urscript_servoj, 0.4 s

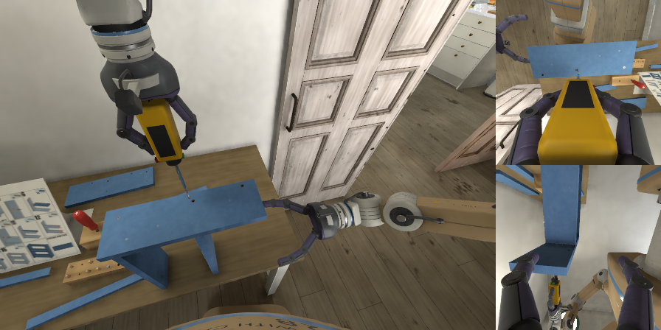R joints 55 48 -100 95 -4 47 -47, 295 -76 303, -15 98 -8, -99 -15 -1, 126, tips 0 -71 146, 0 72 146. L joints 142 9 -117 95 -68 51 97, 359 127 525, -2 -1 -100, -22 98 0, 35, tips 0 26 145, 0 -25 146. Torso joints 699. Base. Camera 95 -4 766, 66 -2 -75, -4 -100 0
servoj([0.9555, 0.8411, -1.7496, 1.6567, -0.0687, 0.8161, -0.8227]) # right
rq_move(0) # right
set_thumb([0.000, -0.071, 0.146]) # right
set_index([0.000, 0.072, 0.146]) # right
servoj([2.4760, 0.1519, -2.0400, 1.6556, -1.1840, 0.8821, 1.6843]) # left
rq_move(185) # left
set_thumb([0.000, 0.026, 0.145]) # left
set_index([0.000, -0.025, 0.146]) # left
set_torso([0.699])
set_base([0.000, 0.000, 0.0000])

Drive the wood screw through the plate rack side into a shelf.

servoj([1.0371, 0.5024, -1.7632, 1.4403, -0.1898, 0.6327, -0.7803]) # right
set_index([0.000, 0.071, 0.146]) # right
servoj([2.4769, 0.1576, -2.0379, 1.6589, -1.1809, 0.8810, 1.6868]) # left
rq_move(215) # left
set_thumb([0.000, -0.011, 0.126]) # left
set_index([0.000, 0.026, 0.112]) # left
